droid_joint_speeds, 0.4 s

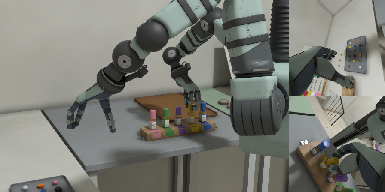R joints 121 23 -33 71 -67 -80 -129, 405 -413 896, 0 -1 -100, -88 47 -1, 23, tips 13 22 104, 20 58 105, 5 57 105, -9 34 55. L joints 170 -13 -36 129 -34 -11 -11, 433 288 1053, 0 0 -100, -100 0 0, 81, tips 13 10 103, 18 -89 104, 3 -89 105, -11 -90 102. Torso joints 681. Base. Camera -79 1223 1444, 36 -89 -29, -92 -38 0

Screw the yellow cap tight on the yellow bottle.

[0.00, 0.01, 0.02, -0.01, 0.01, -0.02, 0.01, 0.82, 0.000, -0.005, 0.000, 0.000, -0.006, 0.000, 0.000, -0.001, 0.001, 0.000, 0.000, 0.000, 0.00, 0.00, 0.00, 0.00, 0.00, 0.00, 0.00, 0.00, 0.000, 0.000, 0.000, 0.000, 0.000, 0.000, 0.000, 0.000, 0.000, 0.000, 0.000, 0.000, 0.000, 0.000, 0.000, 0.000]
